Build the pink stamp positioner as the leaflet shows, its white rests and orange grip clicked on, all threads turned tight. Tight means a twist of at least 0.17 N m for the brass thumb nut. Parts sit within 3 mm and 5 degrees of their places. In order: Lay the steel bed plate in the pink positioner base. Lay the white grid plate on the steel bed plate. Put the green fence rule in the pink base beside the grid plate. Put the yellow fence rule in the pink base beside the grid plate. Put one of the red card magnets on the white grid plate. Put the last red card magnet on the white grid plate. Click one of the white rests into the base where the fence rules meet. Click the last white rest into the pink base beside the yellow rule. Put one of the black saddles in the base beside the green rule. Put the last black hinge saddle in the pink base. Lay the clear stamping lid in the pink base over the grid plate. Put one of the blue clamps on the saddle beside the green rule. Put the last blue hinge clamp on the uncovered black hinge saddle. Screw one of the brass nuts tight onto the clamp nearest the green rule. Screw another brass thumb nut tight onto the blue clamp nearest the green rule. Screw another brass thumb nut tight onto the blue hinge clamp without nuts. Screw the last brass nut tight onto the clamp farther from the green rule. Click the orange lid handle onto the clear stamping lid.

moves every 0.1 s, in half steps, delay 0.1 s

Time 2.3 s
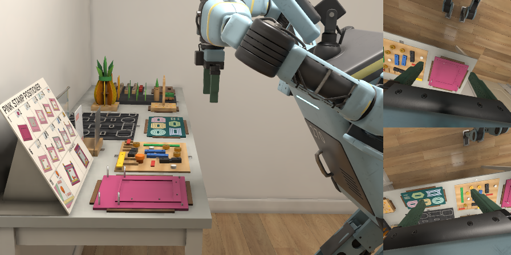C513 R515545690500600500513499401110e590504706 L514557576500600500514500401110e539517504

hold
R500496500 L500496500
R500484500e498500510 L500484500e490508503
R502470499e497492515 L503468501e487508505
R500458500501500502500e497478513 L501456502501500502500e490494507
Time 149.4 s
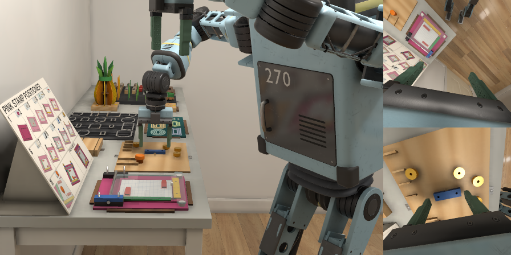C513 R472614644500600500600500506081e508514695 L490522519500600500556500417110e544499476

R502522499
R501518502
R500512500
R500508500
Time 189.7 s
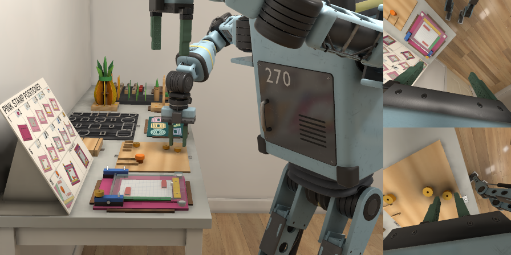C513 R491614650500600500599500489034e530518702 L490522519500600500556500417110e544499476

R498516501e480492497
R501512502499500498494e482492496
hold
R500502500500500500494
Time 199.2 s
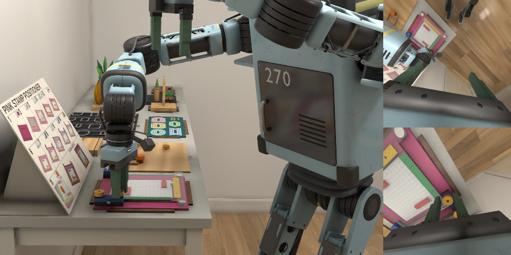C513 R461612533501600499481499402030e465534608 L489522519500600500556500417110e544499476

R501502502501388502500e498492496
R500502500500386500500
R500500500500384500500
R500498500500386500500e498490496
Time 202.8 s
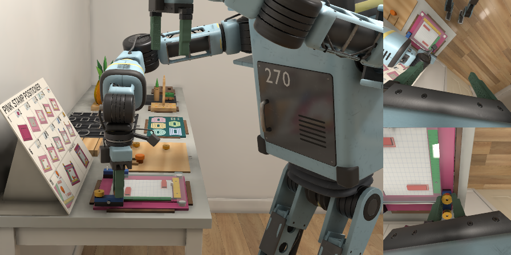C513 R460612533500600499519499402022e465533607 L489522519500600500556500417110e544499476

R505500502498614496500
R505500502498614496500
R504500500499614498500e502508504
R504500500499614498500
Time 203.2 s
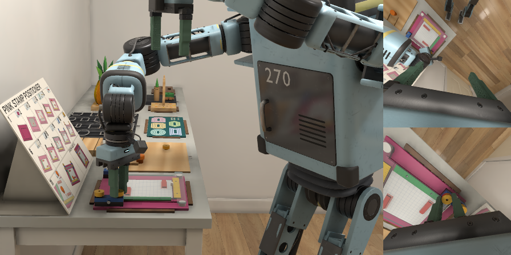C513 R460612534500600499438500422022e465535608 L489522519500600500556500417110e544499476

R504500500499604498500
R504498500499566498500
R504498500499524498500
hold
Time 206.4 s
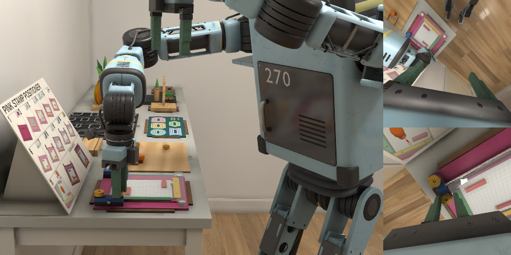C513 R461612534501600499512501599030e464529606 L490522519500600500556500417110e544499476

R500500500498434501500e499494498
R500500500498476501494
R500500500500496500494
hold
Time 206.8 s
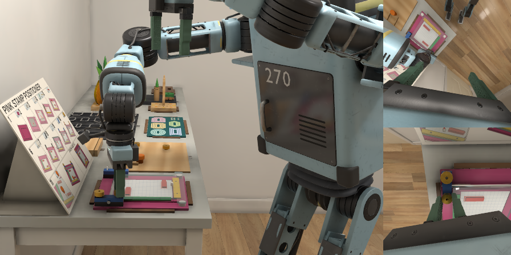C513 R461612533501600498472502596023e464528606 L490522519500600500556500417110e544499476

R500500500500500500494
R500500500500508500500
R500500500500548500500
R500500500500590500500
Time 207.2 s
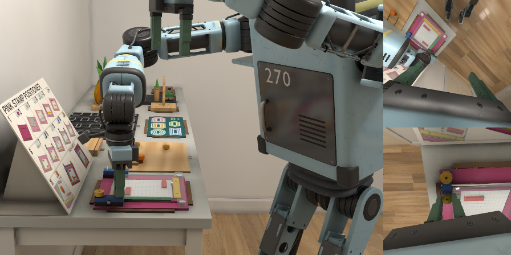C513 R461612533501600499478502598022e464528606 L489522519500600500556500417110e544499476

R499500503500610500500e500502500
R499500503500614500500
R499500503499614498500
R499500503499614498500e501504502
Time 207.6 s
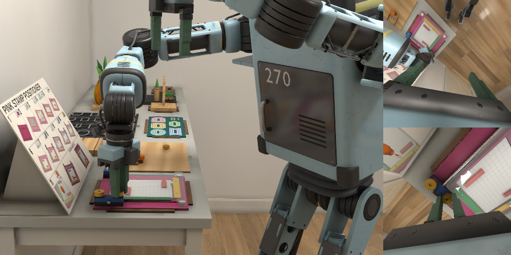C513 R461612533500600499556501583022e464529606 L489522519500600500556500417110e544499476

R501500502499614498500
R502500504502614499500
R502500504501614497500e499504503
R502500504501614497500
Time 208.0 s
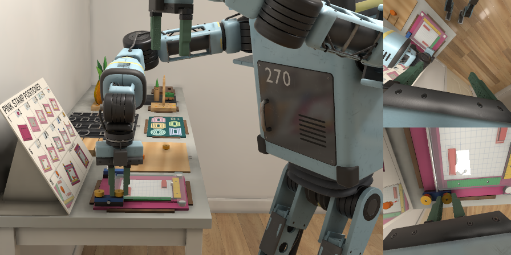C513 R461612533500600499599500511022e465531607 L489522519500600500556500417110e545499476

R502500504501614497500
R502500504501614497500e501504502
R504500503499612498500
R504500503499614498500
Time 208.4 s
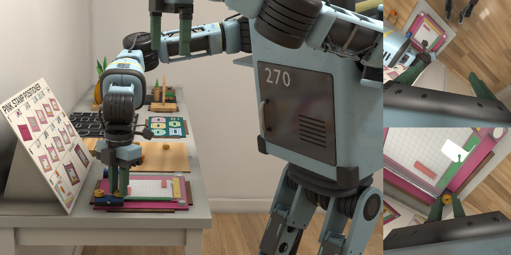C513 R461612533500600499574499432022e465531607 L489522519500600500556500417110e544499476

R504500503499614498500e502506504
R504500503499614498500
R505500502499612498500
R505500502498612496500e500506504
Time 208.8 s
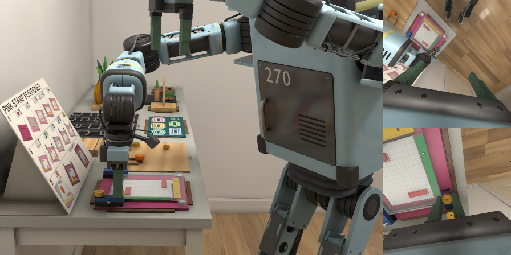C513 R460612533500600499497499400022e465533607 L489522519500600500556500417110e545499476

R505500502498614496500
R504500500499614498500
R504500500499614498500e499508503
R504500500499606498500
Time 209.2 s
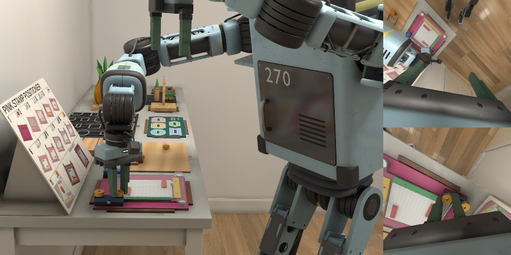C513 R461612534500600499423500437022e465535608 L489522519500600500556500417110e545499476

R504500500499566498500
hold
hold
R504500498499500498500
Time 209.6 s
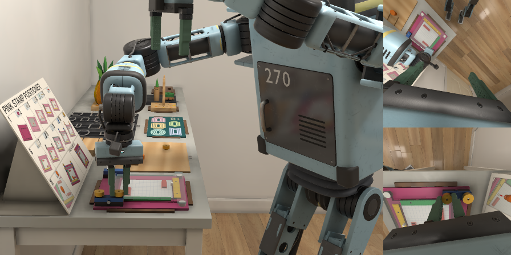C513 R461612534501600499404500472022e465536608 L489522519500600500556500417110e544499476

R504500498499500498510
R504500498499500498508
hold
hold
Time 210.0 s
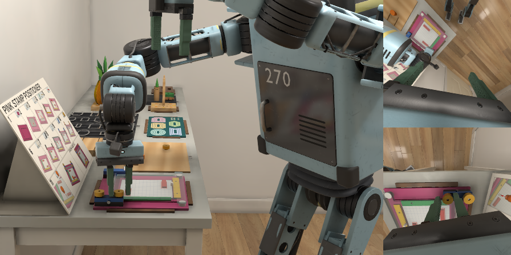C513 R461612533501600499404501473030e465536608 L490522519500600500556500417110e544499476

R498500501500490500500
R498500501500452500500
R500500500501410502500e499488498
R500500500501390502500
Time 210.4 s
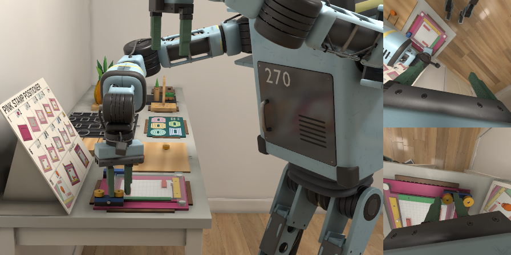C513 R461612534501600499414501450030e465536608 L489522519500600500556500417110e544499476

R502500499500386500500
R501502502500388500500e497490499
R500500500500388500500
R499498498500386500500
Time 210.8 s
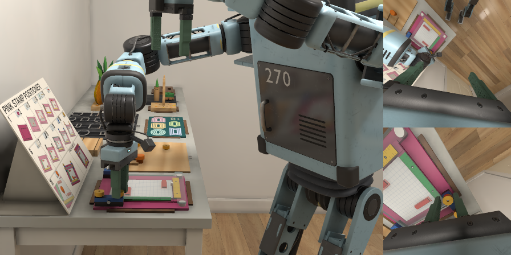C513 R461612534501600499481499402030e465534608 L489522519500600500556500417110e544499476

R500500500500384500500e499492498
R500500500500386500500
R500500500500388500500
R500500500501386502500e498492496
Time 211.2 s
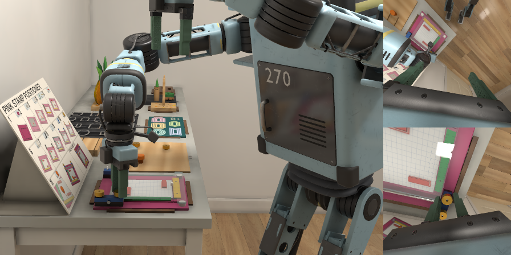C513 R461612533501600499562498421030e465532607 L490522519499600500556500417110e544499476

R500500500501386502500
R500500500500386500500
R500500500500386500500e499492498
R500500500500386500500
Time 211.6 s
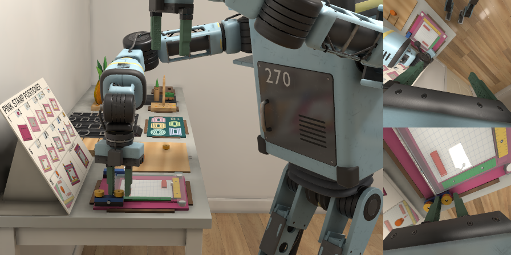C513 R461612534501600499600499495030e464531607 L490522519500600500556500417110e544499476

R500498500501386502500
R500500500501386502500e501492497
R500500500500386500500
R500500500500388500500
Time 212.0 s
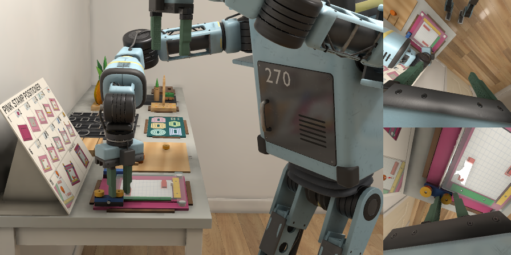C513 R461612533501600499569500572030e464529606 L490522519499600500556500417110e544499476

R501502502500386500500e499496498
R500500500500386500500
R499500498500392500494
R500500500500432500500
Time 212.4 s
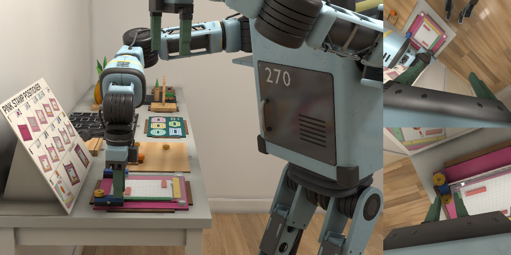C513 R461612534501600499491501600030e464529606 L489522519500600500556500417110e545499476

R500498500498476501494
hold
R500500500500502500494
hold
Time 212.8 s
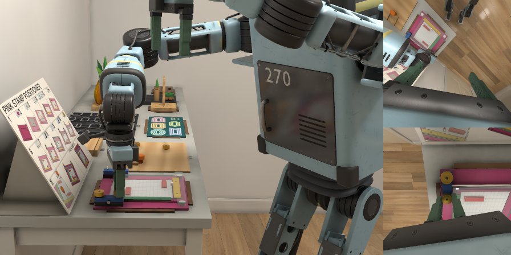C513 R461612533501600499471502596023e464529606 L489522519500600500556500417110e545499476

R500500500500508500494
R500500500500546500500e499494498
R500500500500590500500
R501500502500610500500
